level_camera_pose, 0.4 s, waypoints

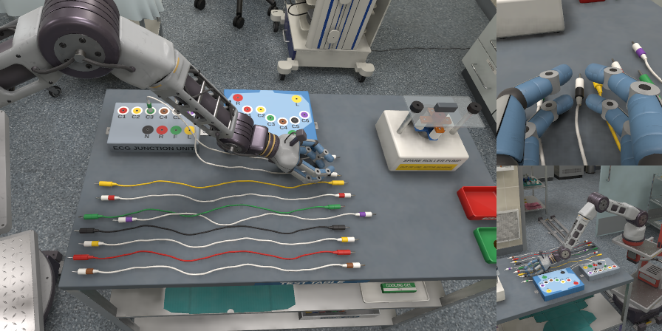R 250 729 483, 92 38 -8, -9 1 -100, 12, tips 18 -14 147, 18 14 147, -18 15 147, -18 -15 146. Base. Camera 767, 6 84 55, 100 -8 0
R562682371592538492491501400012t500500500i500500500m500500500r500500500 B500500500

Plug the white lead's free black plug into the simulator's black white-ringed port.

R564683371592539492491501400012m500499500r500499500
